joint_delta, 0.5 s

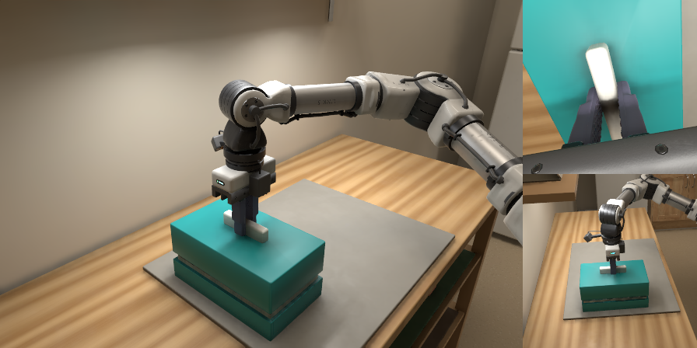R joints 31 109 -84 100 -70 92 67, 699 186 1008, 0 0 -100, 7 -100 0, 17. Torso joints 603. Base. Camera 229 606 1413, 64 -63 -43, -69 -72 1

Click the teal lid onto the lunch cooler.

R497496493501495499496483 B500500500
